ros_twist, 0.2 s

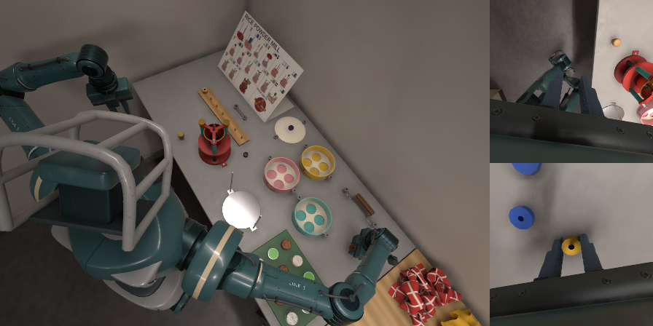R 360 -650 15, 0 0 -100, -100 1 0, 27. L 302 281 311, 0 0 -100, 71 -70 0, 25. Base. Camera 9 -249 1020, 42 13 -90, 46 -88 9

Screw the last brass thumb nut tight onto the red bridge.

right_twist: {linear: {x: 0.003, y: 0.040, z: 0.142}, angular: {x: 0.00, y: 0.00, z: 0.14}}
right_gripper: {position: 0.000}
left_twist: {linear: {x: 0.000, y: 0.000, z: 0.000}, angular: {x: 0.00, y: 0.00, z: 0.00}}
left_gripper: {position: 0.025}
cmd_vel: {linear: {x: 0.000, y: 0.000}, angular: {z: 0.00}}
